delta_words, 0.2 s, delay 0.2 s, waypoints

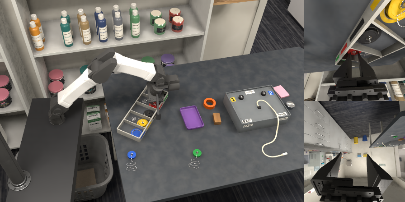R -156 1067 262, 85 52 9, -2 -14 99, 75. L 47 1224 1039, -9 87 48, -99 -1 -16, 19. Camera 1254, 2 76 65, 100 -3 0

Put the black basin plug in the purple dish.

R right 0 L up 4 cw 1
